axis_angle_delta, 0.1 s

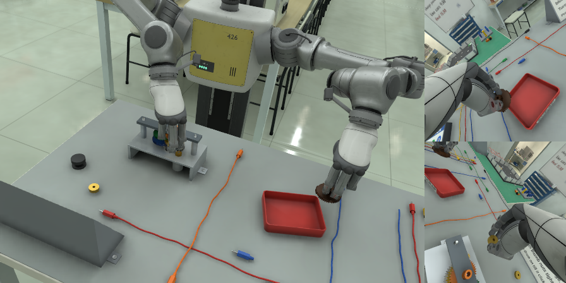R 664 30 128, 1 0 -100, 85 52 0, 16, tips 16 34 134, 26 65 135, 7 67 135, -11 47 60. L 673 403 128, 0 0 -100, -100 10 0, 9, tips 16 -37 134, 26 -63 136, 7 -61 135, -11 -46 63. Camera 1286 244 648, -78 -15 -61, -27 96 11

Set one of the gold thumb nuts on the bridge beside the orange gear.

right position: -3.0 1.6 1.1; rotation: 0.01 0.06 1.00 9.5; gripper: 0.1; thumb: 0.1 1.1 -0.3; index: -0.1 -0.6 -0.2; middle: 0.0 -0.5 -0.2; ring: 0.0 0.0 0.0
left position: 0.0 0.0 0.0; gripper: 0.0; thumb: 0.2 -0.7 -0.2; index: -0.1 0.5 -0.2; middle: 0.0 0.3 -0.1; ring: 0.0 0.0 0.0
